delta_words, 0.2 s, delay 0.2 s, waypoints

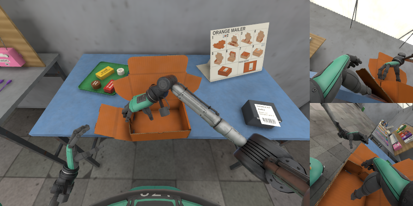R -68 487 309, -4 100 0, -100 -4 -6, 93, tips 15 -7 125, 21 101 126, 4 102 125, -13 101 122, -27 99 105. L -254 512 228, 77 -6 64, 42 80 -44, 85, tips 15 2 125, 21 -97 125, 4 -99 125, -12 -100 122, -28 -99 105. Base. Head 0 48. Camera 576, 0 77 63, 100 0 0

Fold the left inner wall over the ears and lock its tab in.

R right 40 up 17 tipnear 1 close 9t500504500i500497500m500494501r500496500l500498501 L right 3 down 18 tipnear 5 cw 6 tipright 10 close 6t500500500i500505500m500509500r500510500l500504502 B500500500 E500500
